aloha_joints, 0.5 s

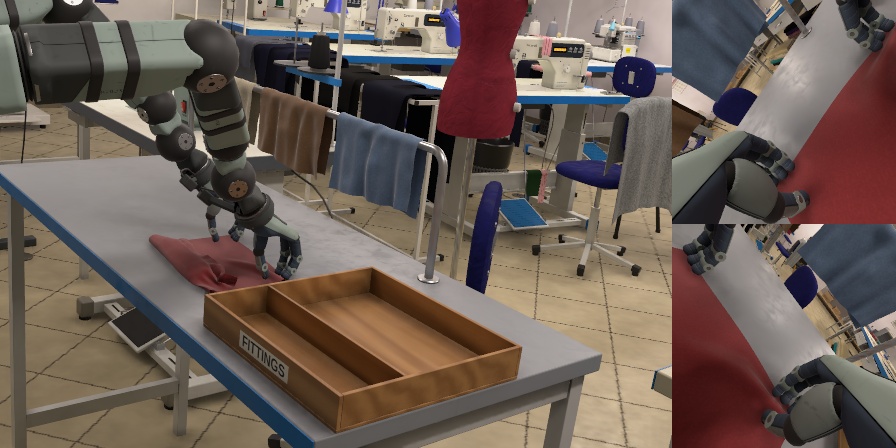R joints 101 14 43 83 33 20 -22, 601 -110 832, 1 0 -100, 100 4 1, 17, tips 13 26 103, 18 54 105, 3 56 105, -11 51 102. L joints 104 4 28 77 16 9 -22, 620 82 833, 1 -1 -100, -98 22 -1, 24, tips 12 -21 105, 18 -57 105, 4 -58 105, -11 -57 102. Torso joints 750. Base. Camera -175 -1245 1354, 59 75 -30, 80 -60 9
[1.817, 0.078, 0.490, 1.337, 0.286, 0.155, -0.383, 0.30, 0.012, -0.021, 0.105, 0.018, -0.057, 0.105, 0.004, -0.058, 0.105, -0.011, -0.057, 0.102, 1.757, 0.247, 0.747, 1.451, 0.567, 0.353, -0.389, 0.21, 0.013, 0.026, 0.103, 0.018, 0.054, 0.105, 0.003, 0.056, 0.105, -0.011, 0.051, 0.102, 0.750, 0.000, 0.000, 0.000]

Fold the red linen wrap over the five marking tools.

[1.812, 0.083, 0.489, 1.346, 0.282, 0.156, -0.383, 0.02, 0.013, -0.036, 0.101, 0.018, -0.048, 0.104, 0.004, -0.052, 0.104, -0.011, -0.051, 0.102, 1.754, 0.250, 0.743, 1.467, 0.568, 0.363, -0.385, 0.14, 0.013, 0.031, 0.103, 0.018, 0.050, 0.104, 0.003, 0.055, 0.105, -0.011, 0.051, 0.102, 0.749, 0.000, 0.000, 0.000]
